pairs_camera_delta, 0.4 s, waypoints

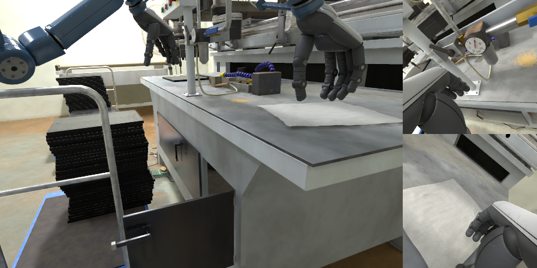R 285 -105 618, -2 96 29, 92 -9 37, 64, tips 21 24 176, 30 109 178, 6 109 178, -18 111 173, -39 113 155. L -157 -293 988, 4 95 30, -57 26 -78, 136, tips 21 15 175, 30 -148 177, 6 -149 178, -18 -150 173, -40 -147 146. Camera 978, -4 -95 -30

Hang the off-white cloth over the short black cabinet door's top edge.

R: position x=+72 y=+25 z=+11 rotation rx=+0.6 ry=+13.3 rz=+0.6 grip=+1 thumb thumb_x=+0 thumb_y=+0 thumb_z=+0 index index_x=+0 index_y=-1 index_z=+0 middle middle_x=+0 middle_y=+0 middle_z=+0 ring ring_x=+0 ring_y=+0 ring_z=+0 little little_x=+0 little_y=+0 little_z=+0 | L: position x=+0 y=+0 z=+0 rotation rx=+0.0 ry=+0.0 rz=-0.1
